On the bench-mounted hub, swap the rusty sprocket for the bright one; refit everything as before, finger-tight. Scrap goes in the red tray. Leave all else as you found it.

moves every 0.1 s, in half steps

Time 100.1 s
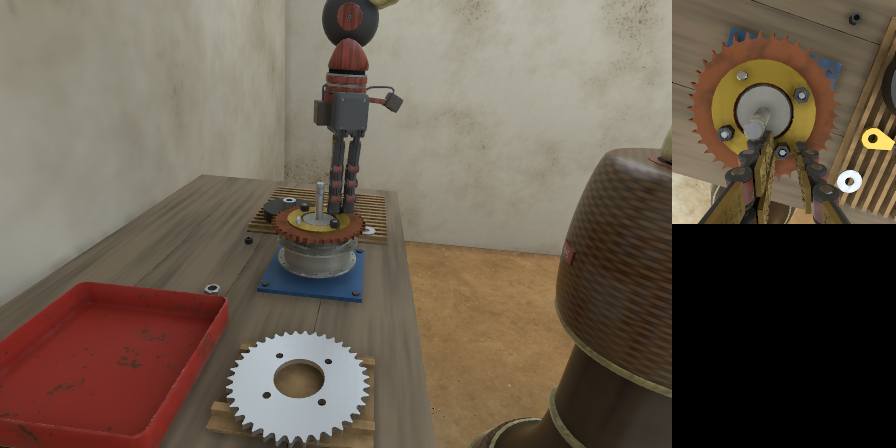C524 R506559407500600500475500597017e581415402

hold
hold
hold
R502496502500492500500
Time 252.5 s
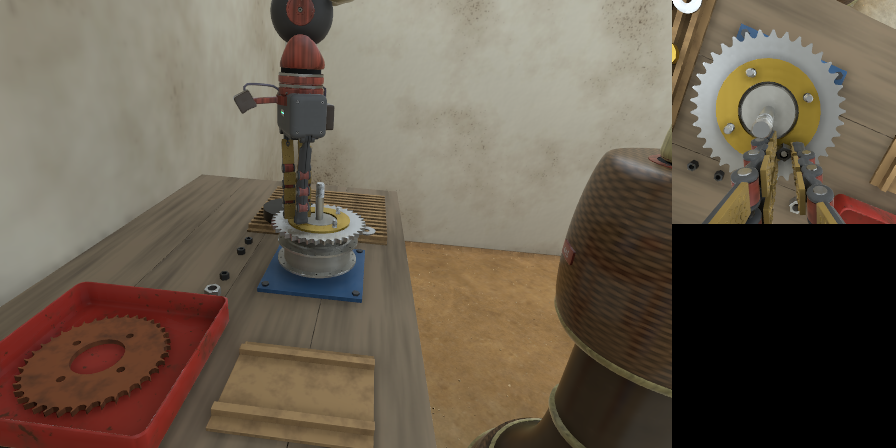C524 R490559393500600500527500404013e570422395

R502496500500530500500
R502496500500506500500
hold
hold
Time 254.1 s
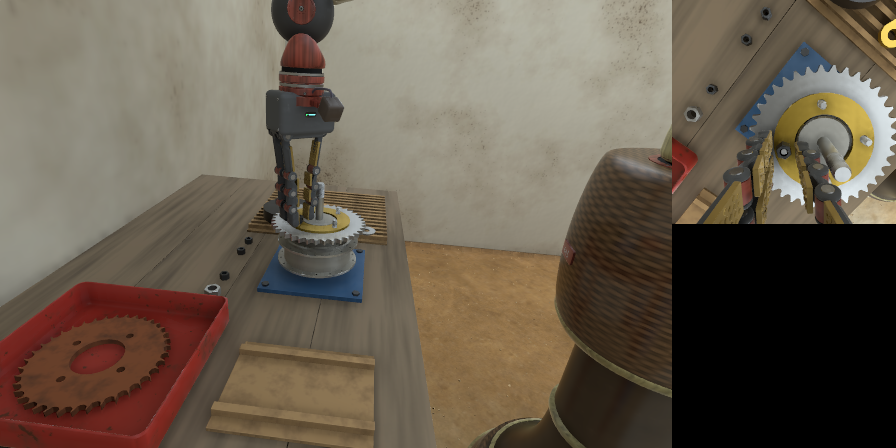C524 R489559393500600500575500566022e571422395

R502498502498380500500
R502498502498380500500
R502496502500380500500
R502496502500380502500
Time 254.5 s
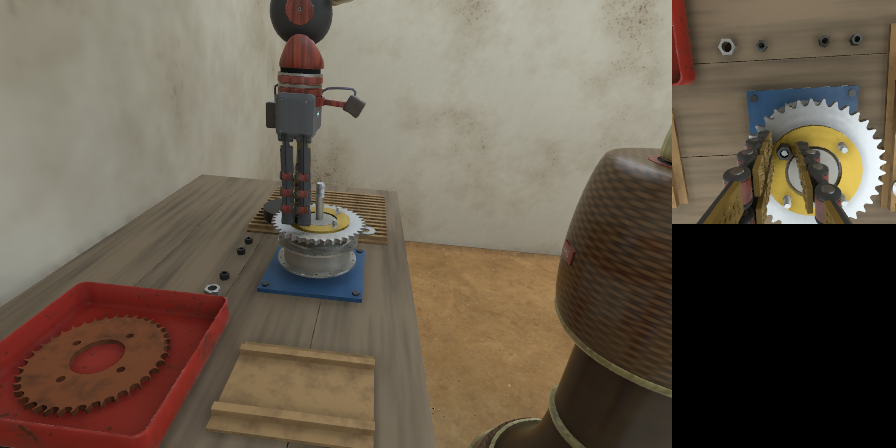C524 R489559393500600500501500600022e570422395

R504496501500380502500
R504496501500380500500
R502496502500380500500
R502496500498380500500
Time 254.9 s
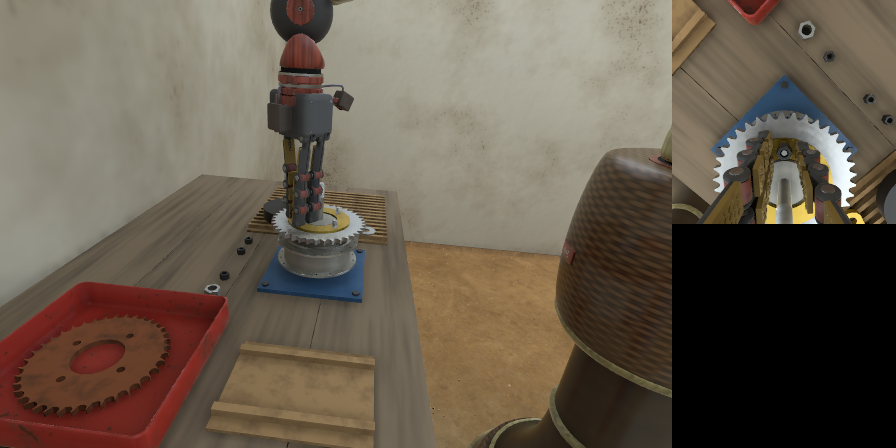C524 R489559393500600500426500568022e571422395

R502498502498388500486
R502496502500426500500
Re486500500
hold
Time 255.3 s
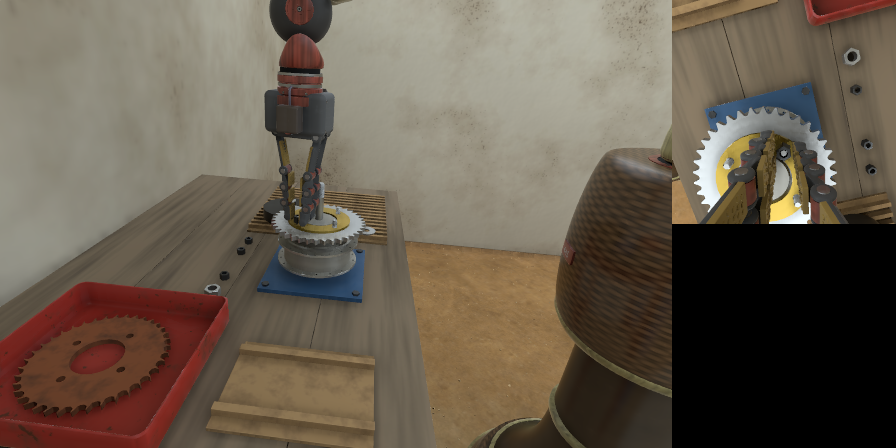C524 R489559393500600500405500531014e570422395

R504498501500500500500
hold
hold
hold
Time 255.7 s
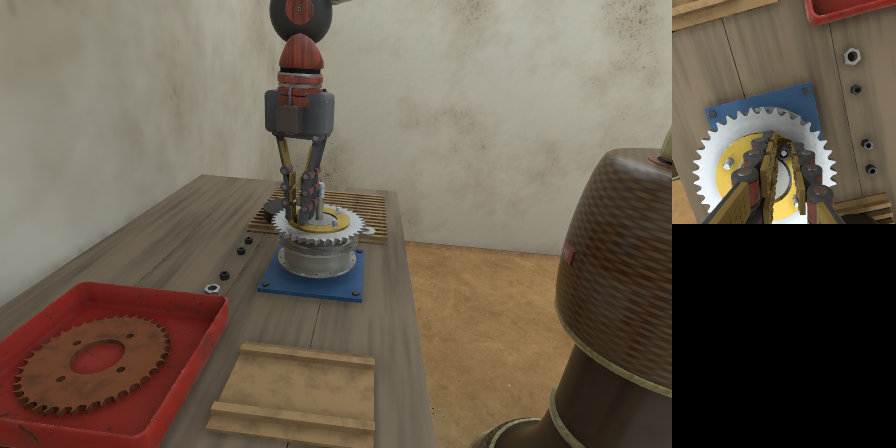C524 R489559393500600500405500530013e570422395

R504496501500546500500
R504498501500594500500
R504498501500618500500
R504498499500620500500
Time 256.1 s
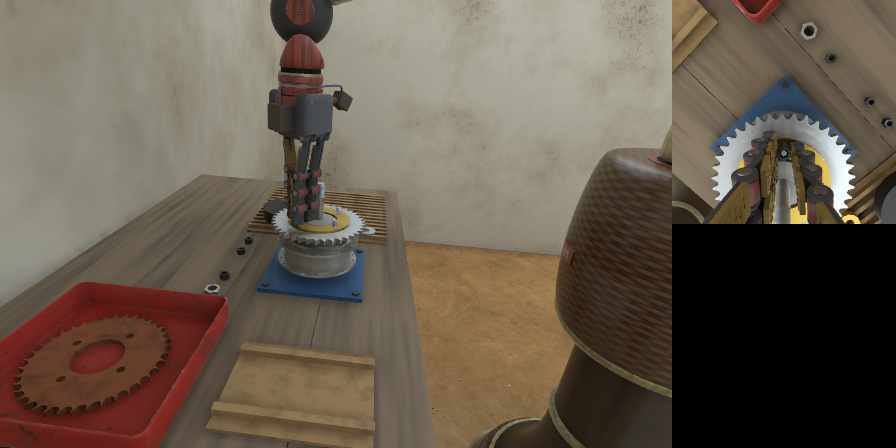C524 R489559393500600500440500580013e570422395

R504498499500620500500
R504498499500620500500
R504498499500620500500
R504498499500620498500
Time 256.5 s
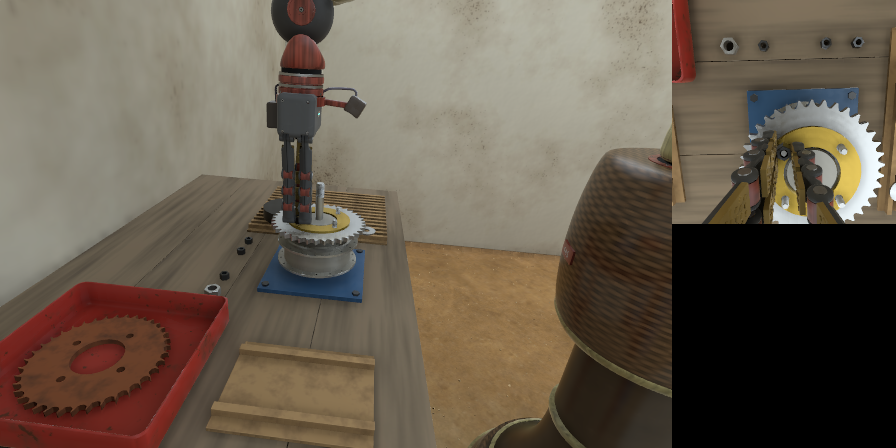C524 R489559393499600500519500598013e570422395

R504498499500620498500
R504498499500620500500
R504498499500620500500
R504498499500620500500
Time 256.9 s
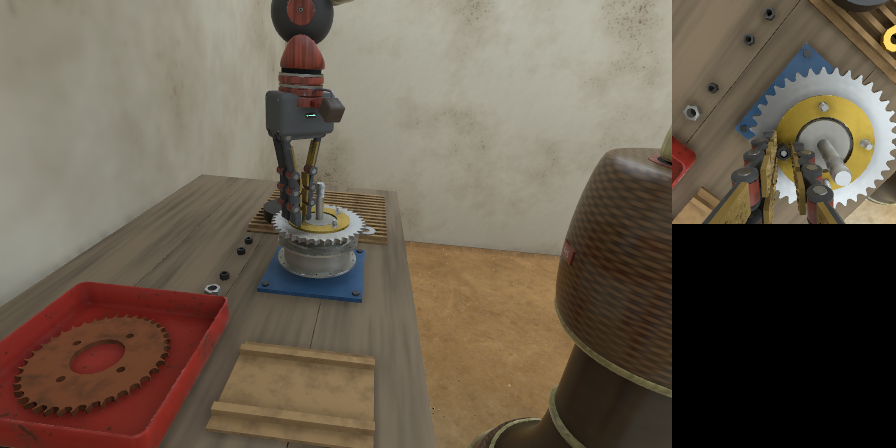C524 R489559393500600500586500552013e570422395

R504498499500620500500
R504498499500620500500
R502498500500620500500
R502498500500620500500
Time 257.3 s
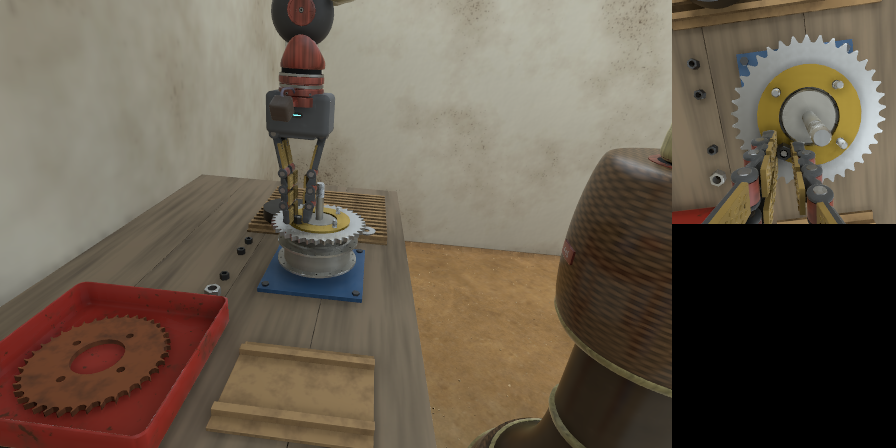C524 R489559393500600500596500471013e570422395

R502498500500620500500
R502498500500620500500
R502498500500620500500
R502498500500612500510
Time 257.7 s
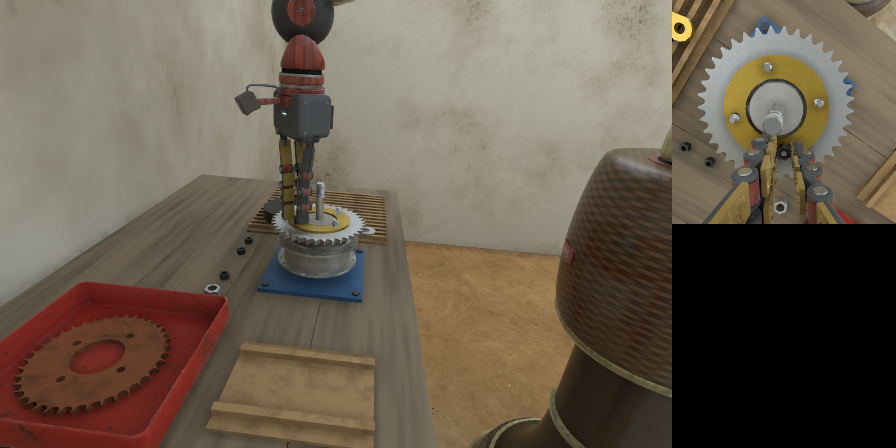C524 R489559393500600500543500410013e570422395

R502498500500574500509
R502498500500532500500
hold
hold
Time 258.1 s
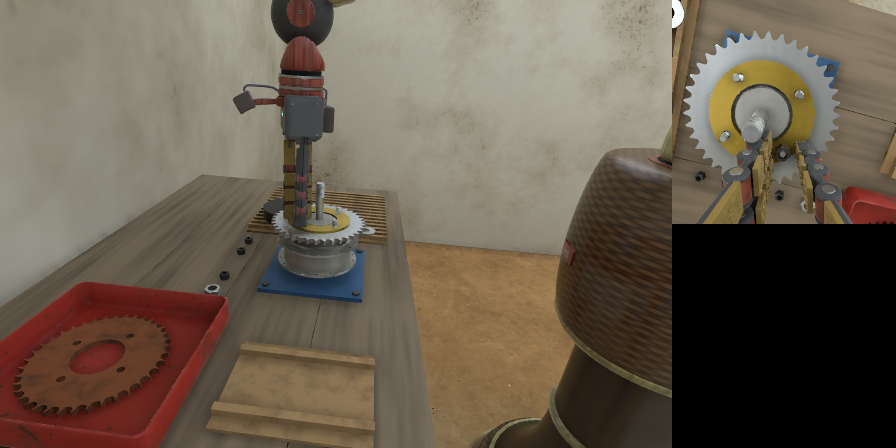C524 R489560393500600500521500402022e570422394

hold
R502494502500492500500
R502494502500452500500
R502496502498410500500
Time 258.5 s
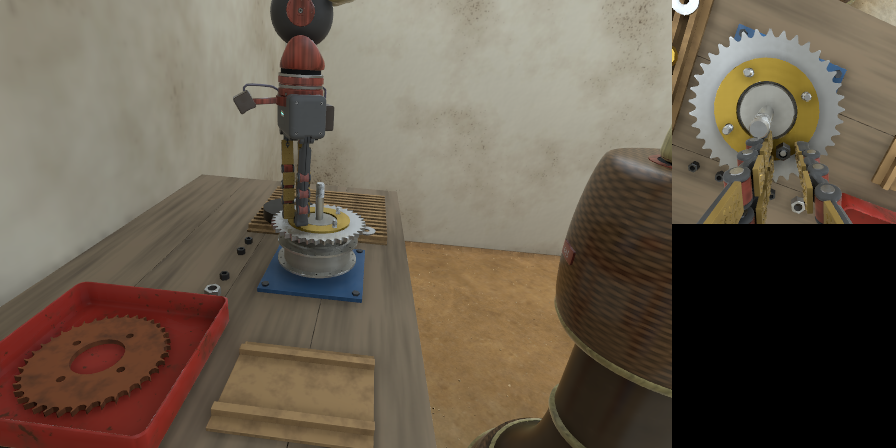C524 R489559393500600500541500409022e570422394

R502496502498386500500
R502496502498380500500
R502496502500380502500
R504496501500380502500
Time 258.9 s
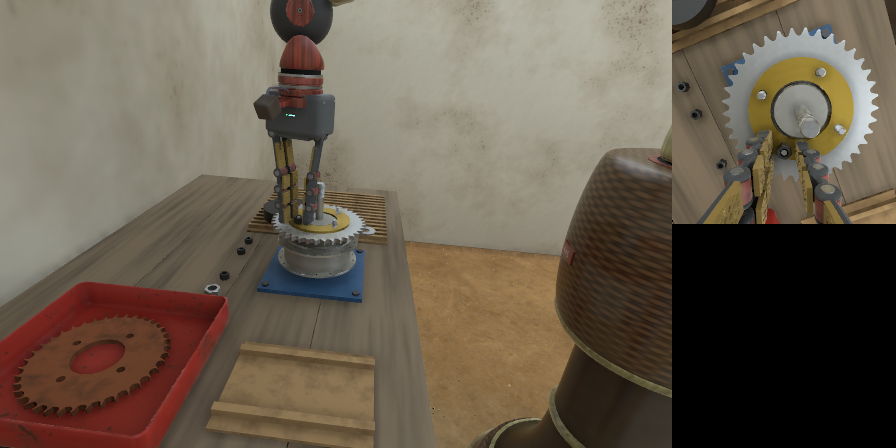C524 R489559393500600500595500468022e570422395

R504496501500380500500
R502496502500380500500
R502498502498380500500
R502498502498380500500
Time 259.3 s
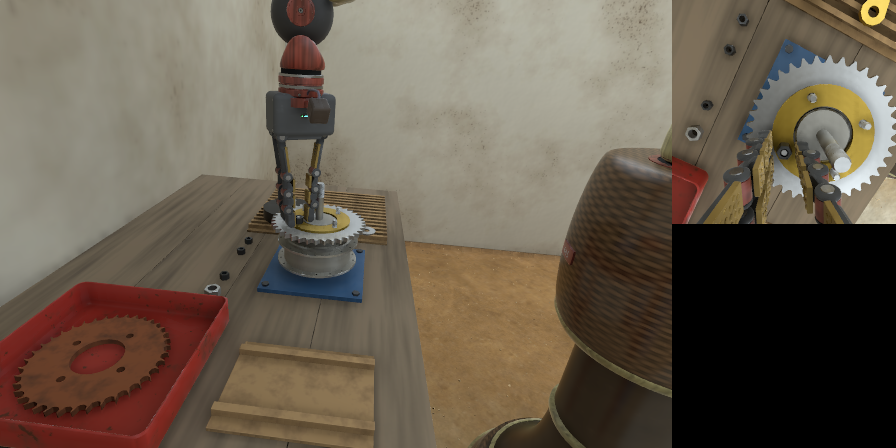C524 R489559393500600500587500549022e571422395

R502496502500380500500
R502496502500380500500
R504496499500380500500
R504496501498380500500
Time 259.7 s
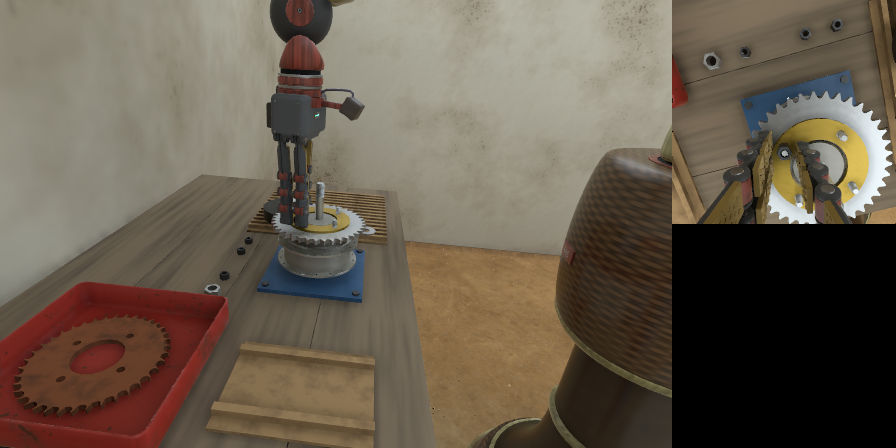C524 R489559393500600500522500598022e570422395

R502496502498380500500
R503496504498380500500
R502496502500380502500
R504496501500380502500
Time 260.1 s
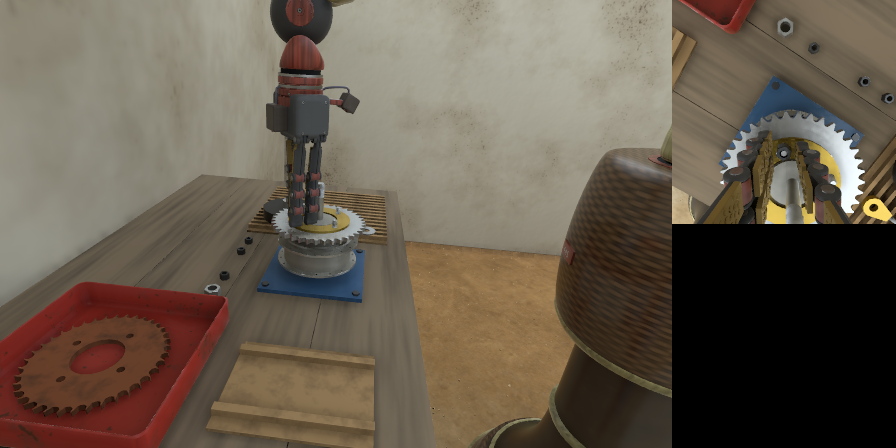C524 R489559393500600500442500582022e571422395

R504496499500380502500
R502496500500388500487
R500496502500426500500
hold
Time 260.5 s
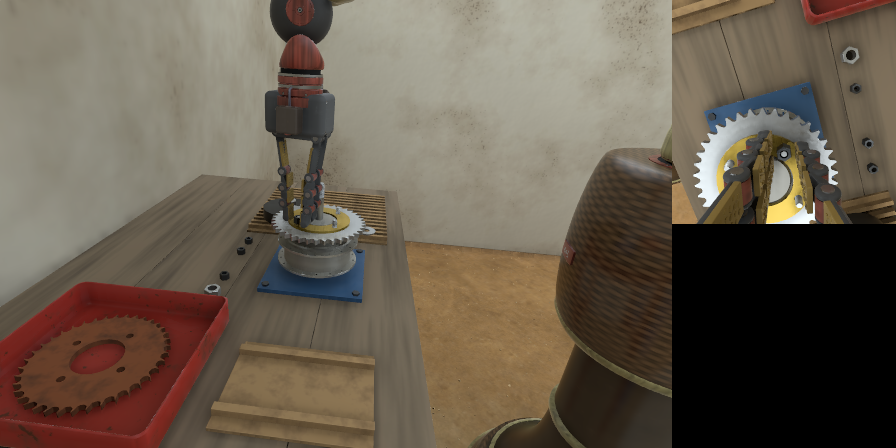C524 R489559393500600500405500531022e571423395

R504498501498494500500
hold
R504496501500500500500
hold
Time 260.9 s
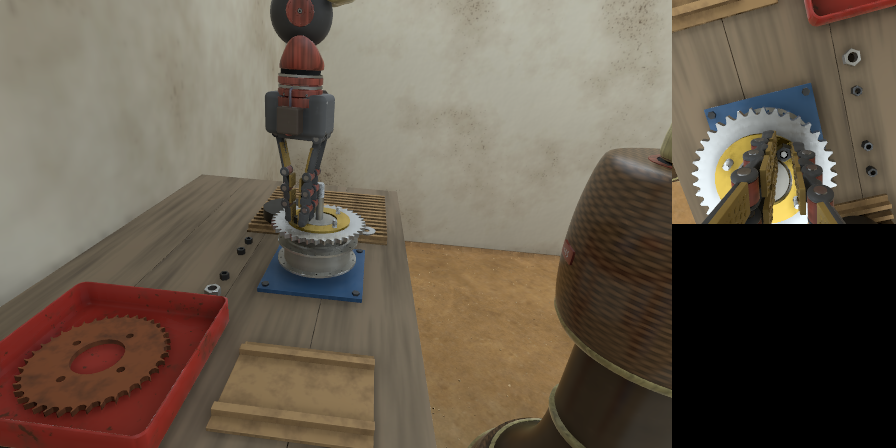C524 R489559393500600500405500530013e571422395

hold
R504496501500508500495
R504496501500546500500
R504496501500590500500
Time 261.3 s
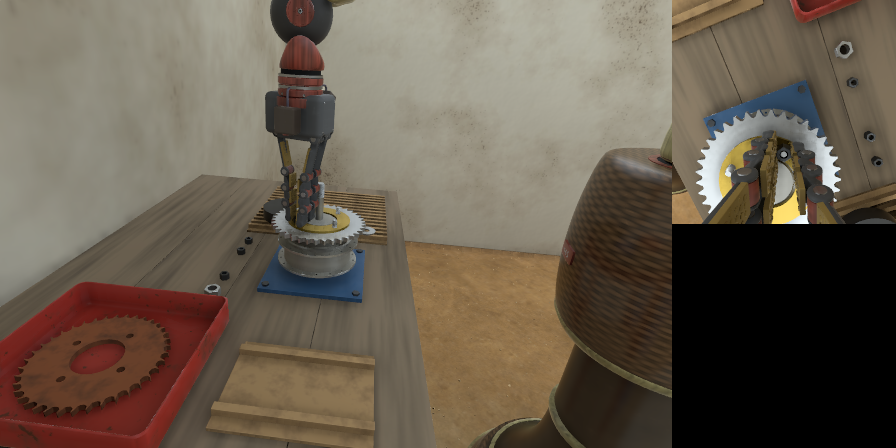C524 R489559393500600500412500548013e571422395

R504496501500616500500
R504496501500622500500
R504496501500622498500
R504496501500622498500
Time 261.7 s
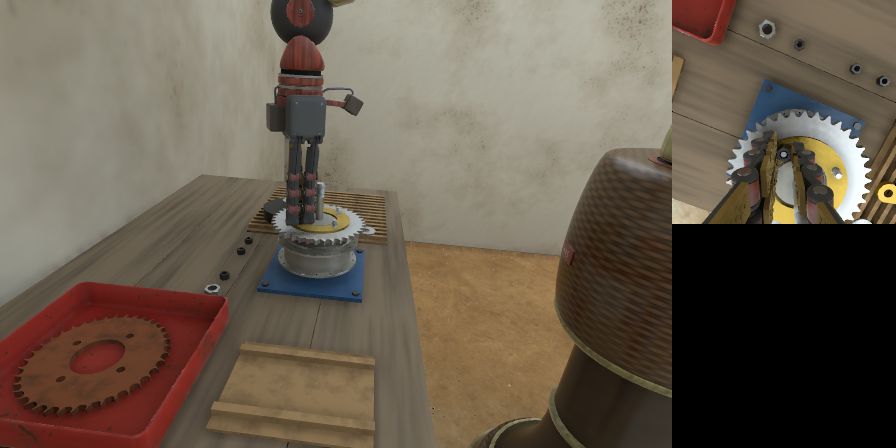C524 R489559393500600500477500597013e571422395

R504496499500622498500
R504496499500622500500
R504496499500620500500
R504496499500620500500
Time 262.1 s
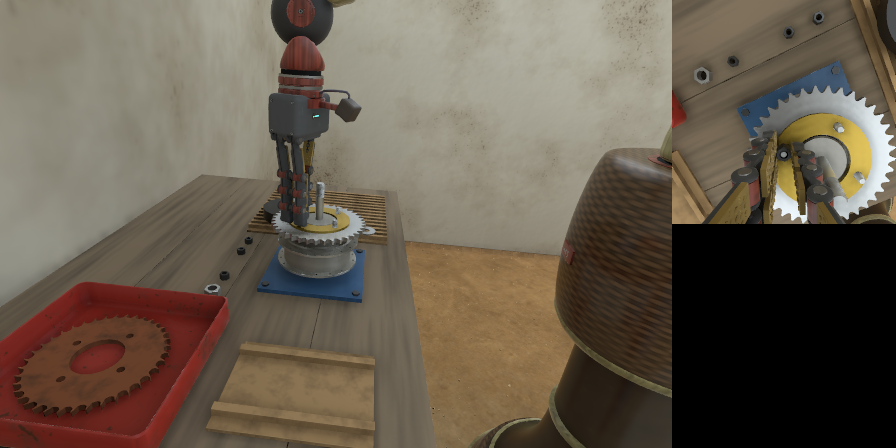C524 R489560393500600500556500583013e571423395

R504496499500622498500
R504496499500622498500
R504496499500622500500
R504496499500622500500
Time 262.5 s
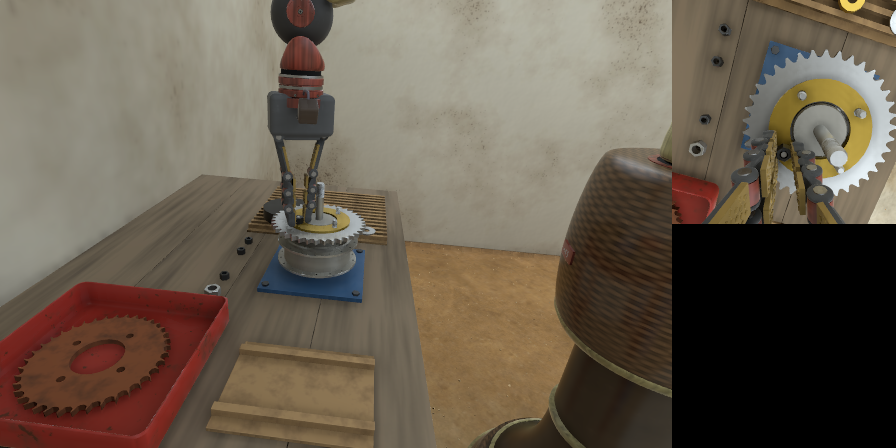C524 R489560393500600500599500513013e571423395

R504496499500622500500
R502496500500622500500
R502496500500622500500
R502496500500622500500
